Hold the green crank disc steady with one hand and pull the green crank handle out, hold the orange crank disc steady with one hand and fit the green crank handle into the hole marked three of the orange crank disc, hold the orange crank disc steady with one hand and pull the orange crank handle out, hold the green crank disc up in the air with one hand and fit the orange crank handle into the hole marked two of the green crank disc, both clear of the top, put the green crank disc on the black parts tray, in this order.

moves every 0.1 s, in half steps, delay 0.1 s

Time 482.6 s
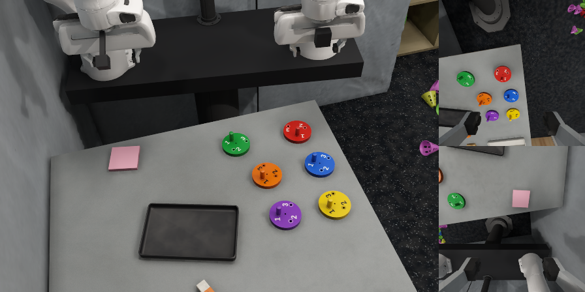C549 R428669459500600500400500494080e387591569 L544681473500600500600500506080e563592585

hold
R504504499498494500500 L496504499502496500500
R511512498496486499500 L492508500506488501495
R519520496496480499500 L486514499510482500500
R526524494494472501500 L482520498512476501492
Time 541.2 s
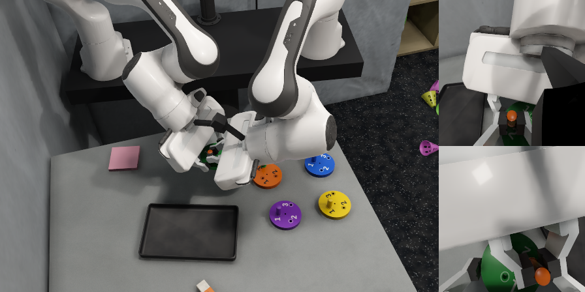C549 R481718428557577471455500411074e406612513 L478711423412543521523500597011e555625508

hold
L500508500500512500500
L500512500500518500500
L500512498500498500500
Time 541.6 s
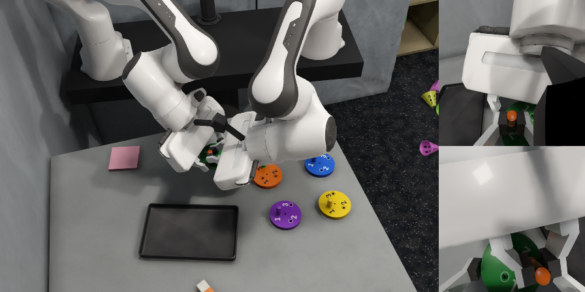C549 R481718428557577471455500411074e406612513 L478711423413543526529500596011e555628506

L500508500500472500500
R501492502 L500506500500462498500
L500508500500466498500
L502508500500490498500
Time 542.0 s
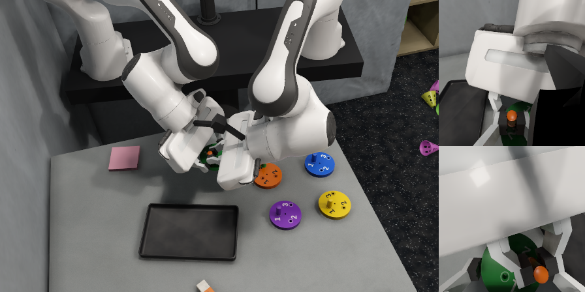C549 R481719428557577471455501411074e406612513 L477712423410542509510500600011e555621511

R502494500 L502508500500514498500
L500510500500524500500
L500510500500520500500
L500508500500498500500
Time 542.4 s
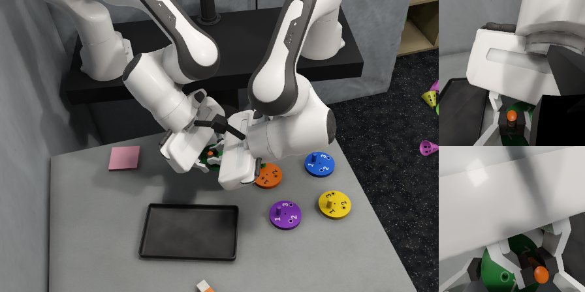C549 R481719428557577471455500411074e406612513 L478712423411542517519500598011e555625508

L500510500500474500500
L500508500500464498500
R502492500 L500510500500470498500
L502510500500494498500
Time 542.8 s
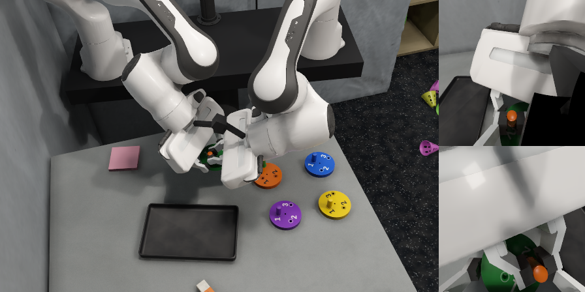C549 R481719428557577472455501411074e406612513 L477712423409542504504500600011e555621511

L502510500500518498500
L500512500500518498500
hold
L500508502
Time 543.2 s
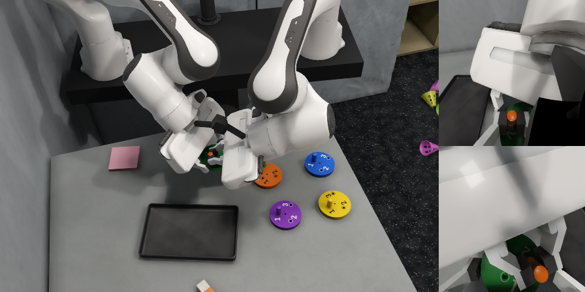C549 R481719428557577471455501411074e406612513 L478713423410543508508499600011e555622511

hold
hold
L500502500
L500498500
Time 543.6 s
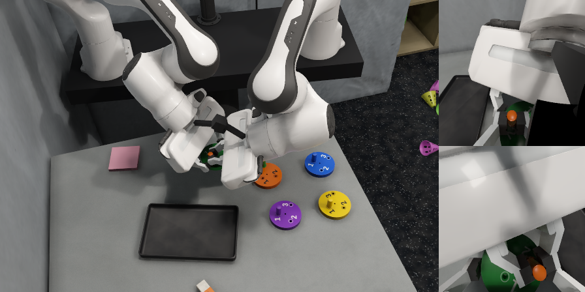C549 R481718428557577471455500411074e406612513 L478712423410543507508499600011e555621511

L500496500
L498496501
L498496501
hold
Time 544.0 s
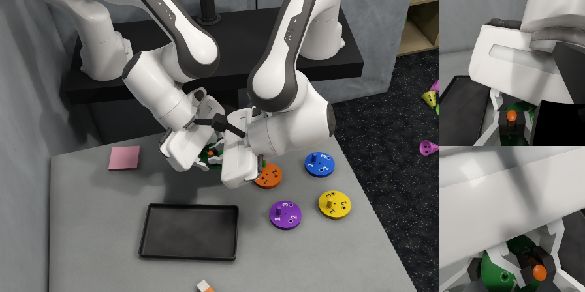C549 R481718428557576471455500411074e406611513 L478711423410543507508500600011e555621511

L500498500
hold
L500498500500500502510
L500498500500500502506
L500498500500500500500
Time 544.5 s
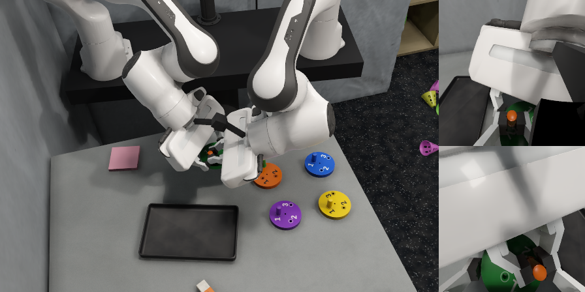C549 R481718428557576471455499411074e406611513 L478711423410543507508500600011e555621511

hold
L504500501
L521496499
L542490496500500500504
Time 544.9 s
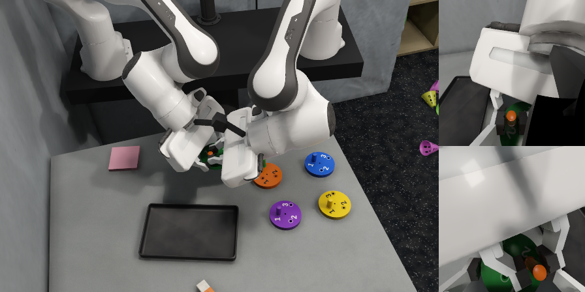C549 R481718428557577471455500411074e406612513 L479711423410543507508500600017e556620512

R496502491500504500500 L565482493
R491506479502510500500 L576476492500500500515
R483514461501520502500 L564476493
R476516445501528504500 L542480498502500500514
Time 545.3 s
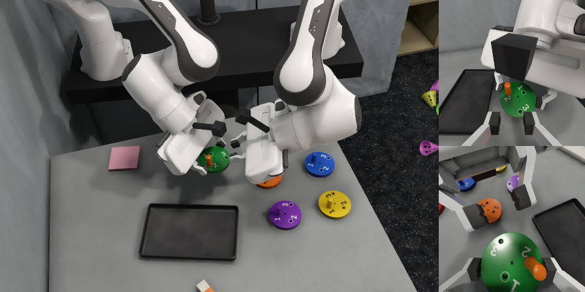C549 R479719423554577467447500415074e407614511 L494706422410543506507500600032e561617514

R474520438503532505500 L527482498
R472518436501532504500 L526480496500502500511
R472520438501532504500 L524482496
R470522437501532502500 L523482497500500500512
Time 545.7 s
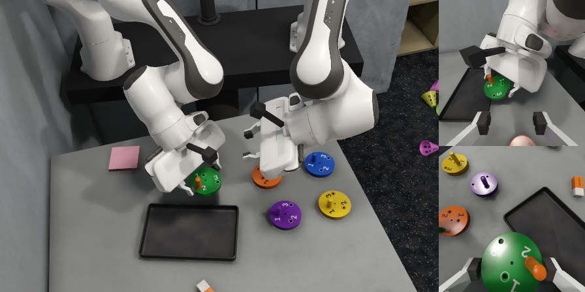C549 R474723411544580459431501428074e412618509 L499702421410543507508500600054e563615516

R474520438501532502500 L525482498
R474520438501532504500 L523482497500500500510
R475516440501532504500 L521484499
R476516447501528502500 L519484498500500500504
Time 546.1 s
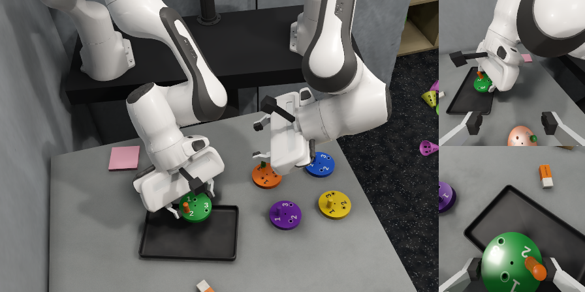C549 R467729395529582451414501450074e425628507 L505698421410543507507500600076e565613518

R481512458500522502500 L517488498
R488508472500514502500 L513494499
R497502487500508500500 L504496501
R499502496500502500500
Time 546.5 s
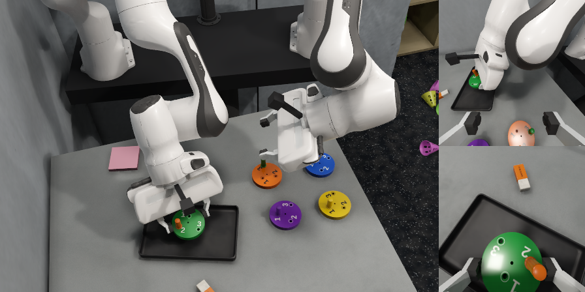C549 R464730389522583449408501461074e430634507 L508696420410543507507500600080e566612519

hold
hold
R498516500
R498532500
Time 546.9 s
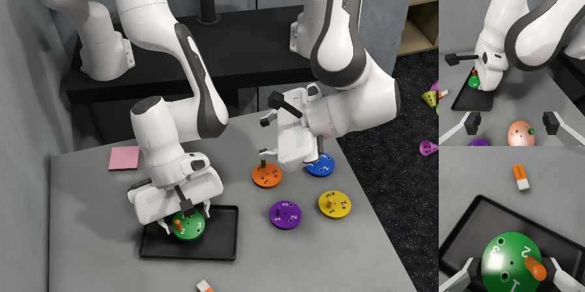C549 R464732388522583449408500460074e430635506 L507696421410543507507500600080e566612519

R498532500
R502518500
R500510500
R500510500
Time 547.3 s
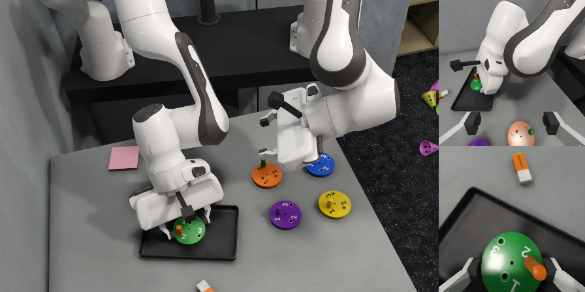C549 R464737388522583449408500460074e430638504 L507696420410543507507500600080e566612519

R500506500
R501508502
hold
R500508502
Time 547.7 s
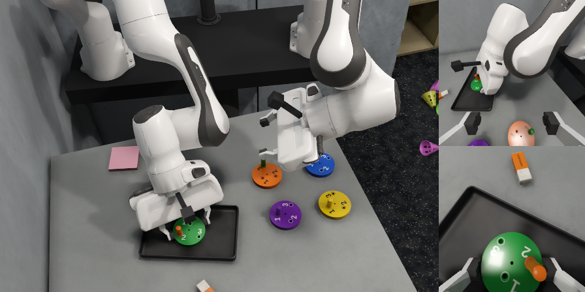C549 R464738388523582448408500460074e429638504 L507696421410543507507500600080e566612519

hold
hold
R500500500500500500500
hold
hold
hold
R500500500500500500510
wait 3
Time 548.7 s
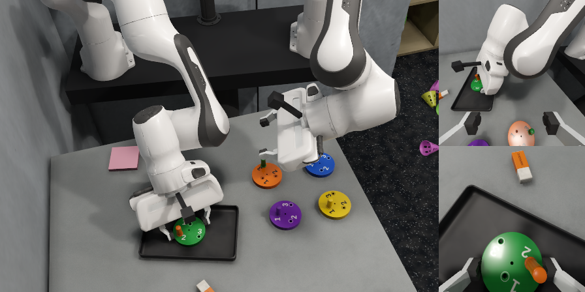C549 R464738388523582448408500460074e429638504 L507696421410543507507500600080e566612519

hold
hold
hold
R499490506502500500500
R495474513
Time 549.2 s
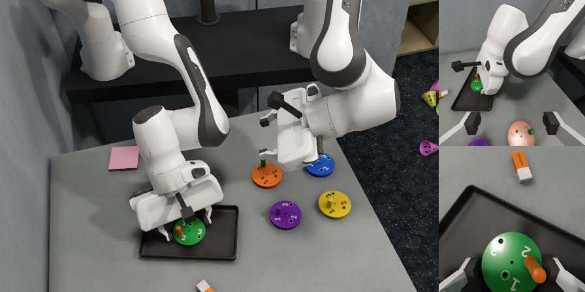C549 R464738388523582448408500460080e429638504 L507696420410543507507500600080e566612519

R493452519
R490438524
R489424526
R489418528
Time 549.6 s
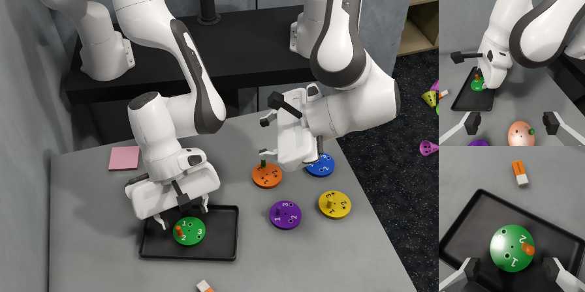C549 R462726393523583448408500460080e427626511 L507696420410543507507499600080e566612519

R489422526
R490428524
R491444518
R495462513
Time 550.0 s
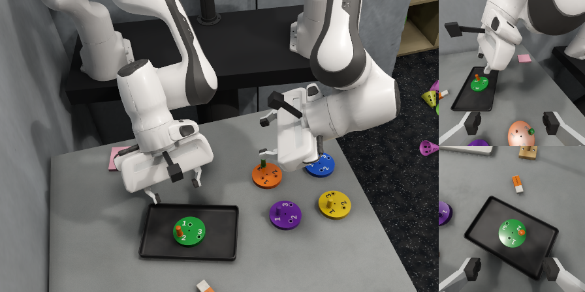C549 R460709399523582448408500460080e424615520 L507696421410543507508499600080e566612519

R496482507
hold
hold
hold
